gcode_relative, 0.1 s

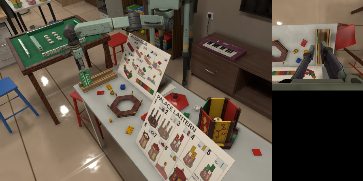R 750 -396 179, 0 0 -100, -58 -81 0, 19. Base. Camera 1619 394 891, -68 -34 -65, -36 93 -11

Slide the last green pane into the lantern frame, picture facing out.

G91 G1 X-0.4 Y-0.8 Z-10.5 A0.0 B0.0 C0.0 S15.0
